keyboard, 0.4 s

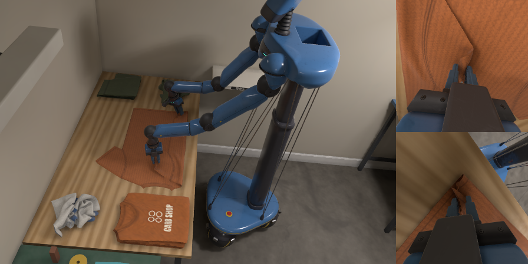R 19 1446 1827, 37 93 -1, 74 -31 -60, 20. L -103 1445 1357, 14 99 -1, -98 14 -14, 20. Base. Camera 1479, 7 66 75, 100 -10 0

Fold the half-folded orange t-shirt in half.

R> d1 z10 L> z10
